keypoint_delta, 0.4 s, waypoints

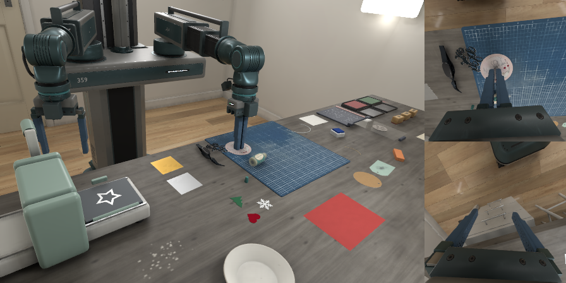R -334 378 591, 0 100 0, 98 0 19, 80. L 111 377 681, 4 100 -7, 80 1 60, 4. Camera 1154, 4 48 88, 100 -9 0

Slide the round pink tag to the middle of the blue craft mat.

R500499500 L517500501504500503497500498
